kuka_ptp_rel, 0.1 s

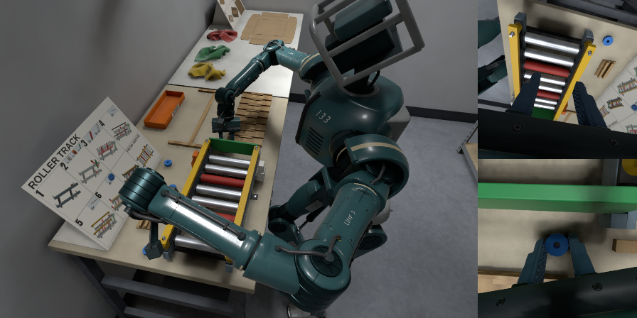R joints 70 66 -90 115 -90 63 -48, 382 -224 19, -2 34 -94, 100 5 0, 30. L joints 110 57 -97 84 120 -96 108, 477 292 263, -8 -34 -94, 98 -22 0, 45. Torso joints 380. Base. Camera 338 681 843, 0 -71 -70, -100 0 0

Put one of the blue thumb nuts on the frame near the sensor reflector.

R: GRIP(17.3)
